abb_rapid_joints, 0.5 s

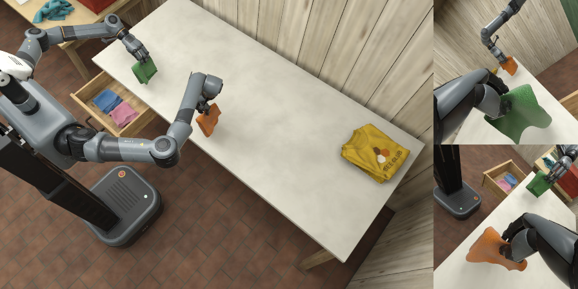R joints 65 75 -65 91 111 -77 -68, 567 -331 978, 1 -30 -95, -8 95 -30, 7, tips 17 37 122, 25 61 124, 6 60 124, -13 56 121. L joints 53 60 -66 74 -34 60 87, 582 127 976, 2 -39 -92, -3 92 -39, 7, tips 17 -39 121, 25 -63 124, 6 -62 124, -14 -59 121. Torso joints 684. Base. Camera 57 -928 2230, 30 32 -90, 67 -75 -4
T_ROB_R: MoveAbsJ [64.9,75.5,-65.5,91.2,110.5,-77.1,-68.0], vmax, fine, tool0;
T_ROB_R: g_MoveTo 6.9;
T_ROB_R: Set_thumb [17.2,37.5,122.4];
T_ROB_R: Set_index [24.8,61.2,124.4];
T_ROB_R: Set_middle [5.6,60.5,123.9];
T_ROB_R: Set_ring [-13.4,56.1,121.1];
T_ROB_L: MoveAbsJ [52.9,60.4,-65.5,73.6,-34.1,60.1,86.8], vmax, fine, tool0;
T_ROB_L: g_MoveTo 7.2;
T_ROB_L: Set_thumb [17.4,-38.8,121.0];
T_ROB_L: Set_index [24.9,-62.7,124.5];
T_ROB_L: Set_middle [5.6,-62.2,123.9];
T_ROB_L: Set_ring [-13.6,-58.5,121.3];
Set_torso [684.0];
Set_base [0.0,0.0,0.0];

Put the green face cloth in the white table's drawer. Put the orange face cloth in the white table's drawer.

T_ROB_R: MoveAbsJ [64.9,75.5,-65.5,91.3,110.5,-77.2,-67.9], vmax, fine, tool0;
T_ROB_R: g_MoveTo 0.0;
T_ROB_R: Set_thumb [18.9,52.0,116.9];
T_ROB_R: Set_index [23.9,50.8,121.1];
T_ROB_R: Set_middle [5.6,56.1,122.0];
T_ROB_R: Set_ring [-13.5,56.5,121.0];
T_ROB_L: MoveAbsJ [41.9,71.6,-60.3,87.9,-30.1,59.4,82.0], vmax, fine, tool0;
T_ROB_L: g_MoveTo 0.0;
T_ROB_L: Set_thumb [18.6,-50.0,117.0];
T_ROB_L: Set_index [23.9,-52.4,121.2];
T_ROB_L: Set_middle [5.6,-57.4,122.0];
T_ROB_L: Set_ring [-13.7,-57.8,120.8];
